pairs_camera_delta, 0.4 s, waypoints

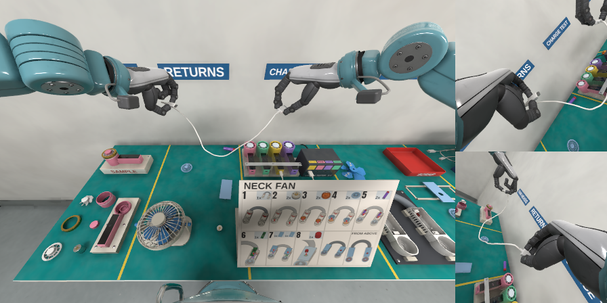R 150 -121 410, -26 50 82, -72 -67 18, 11, tips 16 32 125, 21 59 125, 5 58 126. L -152 -120 410, 14 43 89, -36 86 -36, 0, tips 18 -35 105, 19 -56 107, 7 -44 63. Base. Head 0 46. Camera 602, 0 -70 -72

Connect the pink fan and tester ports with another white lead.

R: position x=+0 y=+0 z=+1 grip=-11 thumb thumb_x=+2 thumb_y=+21 thumb_z=-7 index index_x=-1 index_y=-13 index_z=-5 middle middle_x=-1 middle_y=-8 middle_z=-4 | L: position x=+0 y=+0 z=+0 rotation rx=-0.1 ry=+0.0 rz=+0.1 grip=-1 thumb thumb_x=+2 thumb_y=-14 thumb_z=-7 index index_x=+3 index_y=+14 index_z=-8 middle middle_x=+0 middle_y=+0 middle_z=+1 | base forward=+14 left=-115 turn_left=+0.0
